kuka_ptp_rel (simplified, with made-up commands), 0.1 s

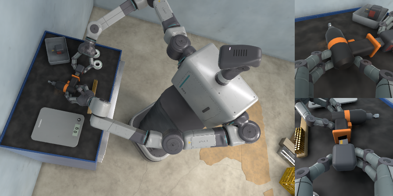R joints 89 111 -109 106 -38 35 -168, 460 -514 28, 65 43 -62, 55 -84 0, 35, tips 0 -26 144, 12 27 146, -12 27 146. L joints 71 -23 -74 35 -93 33 -127, 558 -419 26, 22 -81 -54, -97 -26 0, 39, tips 0 28 144, 12 -32 146, -12 -25 146. Torso joints 281. Camera 704 29 1142, -38 -16 -91, -78 58 23

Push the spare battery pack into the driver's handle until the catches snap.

R: PTP_REL {A1 -0.11, A2 -0.30, A3 0.13, A4 0.05, A5 -0.15, A6 -0.26, A7 0.34}
R: GRIP(20.5)
L: PTP_REL {A1 0.01, A2 0.02, A3 -0.02, A4 0.05, A5 -0.03, A6 -0.01, A7 0.06}
L: GRIP(24.4)
